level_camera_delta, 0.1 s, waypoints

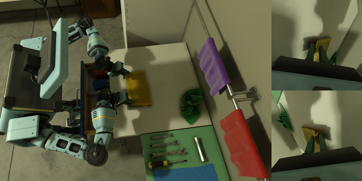R -39 1059 442, 70 71 11, -70 71 -12, 16. L -72 1058 657, 70 71 10, 70 -71 10, 16. Base. Camera 1212, -1 90 45, 100 1 0

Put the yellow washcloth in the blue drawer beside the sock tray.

R494497499501500499500 L494497499 B501500500
